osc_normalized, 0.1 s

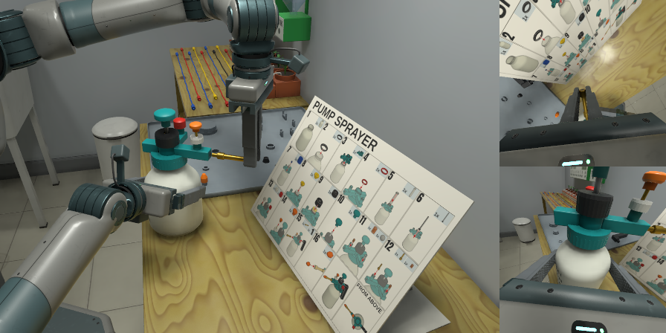R 457 188 93, 2 91 -42, 100 -2 0, 117. L 634 189 194, 0 0 -100, 2 -100 0, 16. Base. Camera 836 -485 593, -25 82 -51, 96 29 0

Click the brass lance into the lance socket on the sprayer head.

[0.000, 0.000, 0.000, 0.000, 0.000, 0.000, -0.68, -0.009, -0.001, -0.002, 0.000, 0.000, 0.000, 1.00, 0.000, 0.000, 0.000]
